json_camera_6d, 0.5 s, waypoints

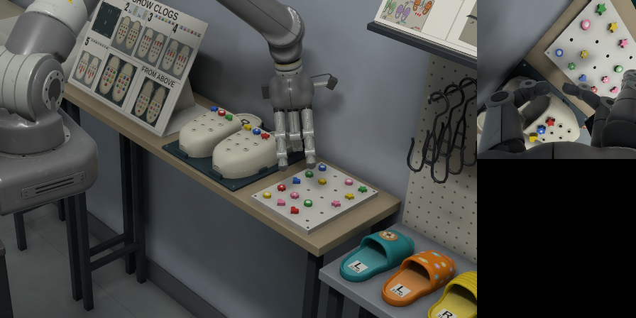R 137 -37 1818, 15 87 46, -8 48 -88, 19, tips 0 -22 158, 30 121 160, 0 20 160, -30 121 159. Camera 941, 4 -86 -50
{"arm": {"position": [0.137, -0.037, 1.818], "rotation": [0.985, -0.096, -0.147, -0.084, 0.475, -0.876], "gripper": 0.019, "thumb": [0.000, -0.022, 0.158], "index": [0.030, 0.121, 0.160], "middle": [0.000, 0.020, 0.160], "ring": [-0.030, 0.121, 0.159]}}

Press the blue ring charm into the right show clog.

{"arm": {"position": [0.194, 0.005, 1.829], "rotation": [0.939, -0.310, -0.147, 0.014, 0.463, -0.886], "gripper": 0.020, "thumb": [0.000, -0.023, 0.158], "index": [0.030, 0.125, 0.157], "middle": [0.000, 0.021, 0.160], "ring": [-0.030, 0.123, 0.157]}}
